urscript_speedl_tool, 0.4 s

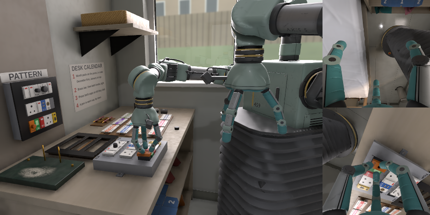R -61 315 675, 0 100 0, -96 0 29, 20, tips 0 -17 146, 15 8 147, -16 9 146. L 192 170 471, 0 100 0, -26 0 97, 142, tips 0 82 147, 71 -41 147, -71 -41 147. Base. Camera 398, -1 24 97, 100 3 0

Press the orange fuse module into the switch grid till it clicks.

speedl(in_tool([0.002, 0.011, -0.002, 0.00, 0.00, 0.00]), a=5) # right
rq_move(244) # right
set_thumb([0.000, 0.012, 0.000]) # right
set_index([-0.015, -0.007, 0.000]) # right
set_middle([0.011, -0.006, 0.000]) # right
speedl(in_tool([0.000, 0.000, 0.000, 0.00, 0.00, 0.00]), a=5) # left
rq_move(0) # left
set_thumb([0.000, 0.000, 0.000]) # left
set_index([0.000, 0.000, 0.000]) # left
set_middle([0.000, 0.000, 0.000]) # left
set_base([0.000, 0.000, 0.000])
